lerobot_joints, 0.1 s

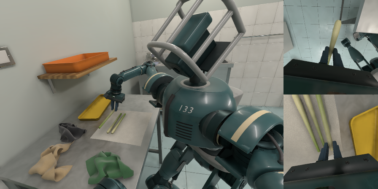R joints 71 114 -64 139 87 -84 -21, 269 -437 895, 21 -17 -96, 72 -64 27, 15. L joints 85 53 -72 114 94 -105 12, 408 219 906, 0 0 -100, -76 -65 0, 15. Torso joints 272. Base. Camera 382 339 1330, -34 -84 -42, -90 42 -10
{"right_j1.pos": 71.4, "right_j2.pos": 114.0, "right_j3.pos": -64.0, "right_j4.pos": 139.0, "right_j5.pos": 87.3, "right_j6.pos": -83.8, "right_j7.pos": -21.1, "right_grip.pos": 14, "left_j1.pos": 85.4, "left_j2.pos": 52.9, "left_j3.pos": -71.6, "left_j4.pos": 114.3, "left_j5.pos": 93.6, "left_j6.pos": -104.5, "left_j7.pos": 11.8, "left_grip.pos": 13, "t1.pos": 271.7, "forward.pos": 0.0, "left.pos": 0.0, "turn_left.pos": 0.0}

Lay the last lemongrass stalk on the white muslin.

{"right_j1.pos": 71.2, "right_j2.pos": 117.6, "right_j3.pos": -65.1, "right_j4.pos": 138.6, "right_j5.pos": 93.2, "right_j6.pos": -84.3, "right_j7.pos": -25.3, "right_grip.pos": 9, "left_j1.pos": 85.4, "left_j2.pos": 52.8, "left_j3.pos": -71.6, "left_j4.pos": 114.3, "left_j5.pos": 93.5, "left_j6.pos": -104.5, "left_j7.pos": 11.8, "left_grip.pos": 9, "t1.pos": 271.7, "forward.pos": -0.2, "left.pos": -0.1, "turn_left.pos": 0.0}
